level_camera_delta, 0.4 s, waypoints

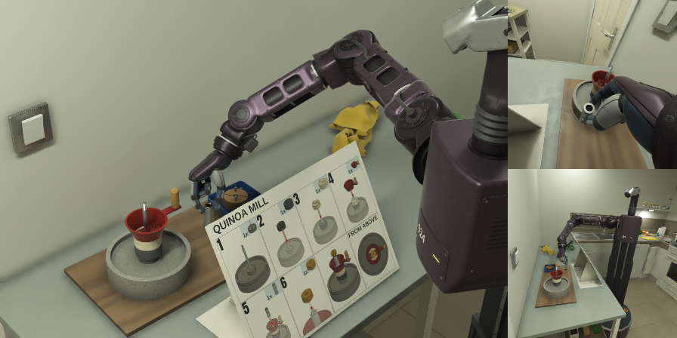R -88 1004 1321, 9 91 -41, -98 0 -20, 8, tips 13 25 104, 13 53 105, 5 37 54, -8 34 49, -18 33 44. Base. Camera 1175, 0 57 82, 100 -1 0

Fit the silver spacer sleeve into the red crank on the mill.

R426426491499537500492t501508498i501493498m500501499r500501499l500501499 B500500500
